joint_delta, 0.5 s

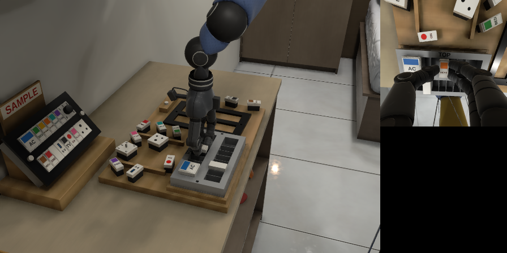R joints 139 6 -137 106 -40 36 -75, 723 27 92, 1 -1 -100, -16 -99 1, 17, tips 0 -20 176, 15 19 178, -15 20 178. Torso joints 466. Base. Camera 587 876 697, 16 -83 -54, -98 -18 -1

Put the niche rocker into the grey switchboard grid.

R484509517497473491490486t500512496i500490496m500491497 B500500500
